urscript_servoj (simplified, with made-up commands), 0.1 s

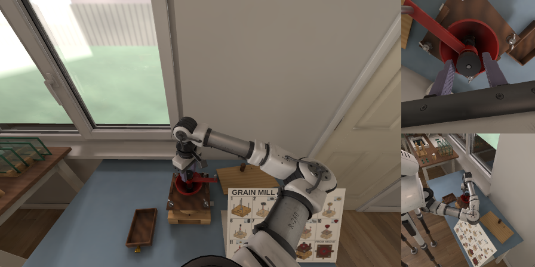R joints 43 90 -78 126 -83 99 -161, 602 130 247, 0 0 -100, -90 43 0, 46. Torso joints 678. Base. Camera 256 16 724, 79 15 -60, 18 -98 0
servoj([0.7467, 1.5751, -1.3656, 2.1930, -1.4432, 1.7311, -2.8055])
rq_move(148)
set_torso([0.678])
set_base([0.000, 0.000, 0.0000])

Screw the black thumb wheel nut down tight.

rq_move(240)
